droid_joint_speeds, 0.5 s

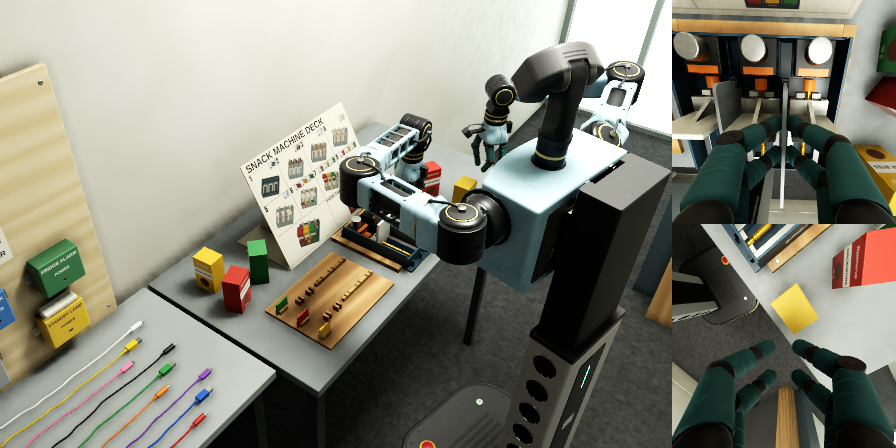R joints 125 75 -123 131 97 -85 76, 362 -271 965, 0 0 -100, 92 -39 0, 16, tips 18 -16 131, 19 16 131, -19 16 131, -19 -16 131. L joints 85 6 -93 82 -95 86 -1, 450 -50 900, 1 1 -100, 22 -97 -1, 0, tips 19 7 131, 19 -7 131, -19 -8 130, -19 6 131. Torso joints 681. Base. Camera -464 1039 1948, 58 -52 -63, -67 -75 1

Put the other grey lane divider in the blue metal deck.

[0.00, 0.00, 0.00, 0.00, 0.00, 0.00, 0.00, 0.86, 0.000, 0.000, 0.000, 0.000, 0.000, 0.000, 0.000, 0.000, 0.000, 0.000, 0.000, 0.000, -0.01, 0.00, -0.01, -0.01, -0.01, -0.01, 0.00, 1.00, 0.000, 0.000, 0.000, 0.000, 0.000, 0.000, 0.000, 0.000, 0.000, 0.000, 0.000, 0.000, 0.000, 0.000, 0.000, 0.000]
